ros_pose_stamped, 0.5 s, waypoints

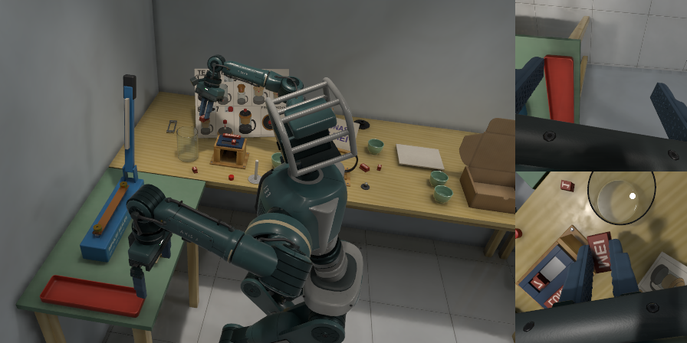R 509 -435 955, 13 29 -95, 92 -39 0, 18. L 284 435 1075, 0 0 -100, 0 100 0, 110. Base. Camera -74 1023 1897, 18 -77 -61, -96 -28 7
right_pose: {position: {x: 0.5091, y: -0.4353, z: 0.9549}, orientation: {x: -0.823, y: -0.546, z: -0.134, w: 0.086}}
right_gripper: {position: 0.0178}
left_pose: {position: {x: 0.2840, y: 0.4350, z: 1.0753}, orientation: {x: 0.000, y: -1.000, z: 0.000, w: 0.001}}
left_gripper: {position: 0.1100}
base: {forward: 0.0000, left: 0.0000, turn_left: 0.000}

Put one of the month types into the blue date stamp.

right_pose: {position: {x: 0.5094, y: -0.4353, z: 0.9547}, orientation: {x: -0.823, y: -0.546, z: -0.133, w: 0.086}}
right_gripper: {position: 0.0000}
left_pose: {position: {x: 0.2842, y: 0.4349, z: 1.0752}, orientation: {x: 0.000, y: -1.000, z: 0.000, w: 0.000}}
base: {forward: -0.0701, left: 0.0542, turn_left: -0.096}
